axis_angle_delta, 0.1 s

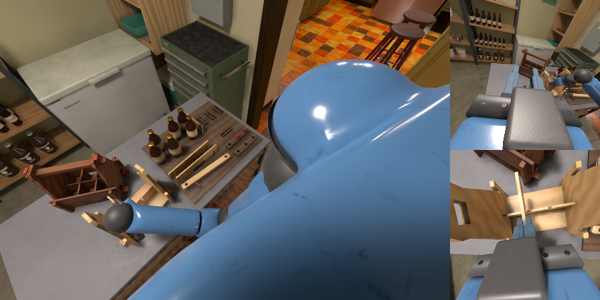R 473 81 166, 50 8 -86, 16 -99 0, 5. L 270 403 445, 96 -24 -13, -24 -97 5, 26. Base. Camera 78 -50 878, 37 -39 -84, -72 -69 0

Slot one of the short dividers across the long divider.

right position: 0.0 0.0 -0.4; rotation: 0.08 -1.00 0.05 0.1; gripper: 0.0
left position: 0.0 0.0 0.0
base: 0.0 0.0 0.0
